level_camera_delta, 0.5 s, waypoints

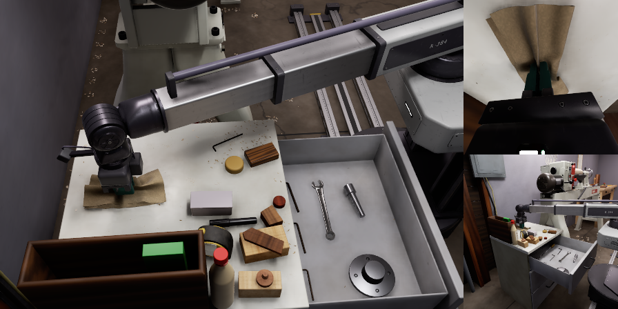R -224 745 521, 0 100 0, -7 0 100, 3. Base. Camera 1383, 0 77 63, 100 0 0

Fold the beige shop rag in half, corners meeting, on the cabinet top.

R500503500500500500497 B500500500
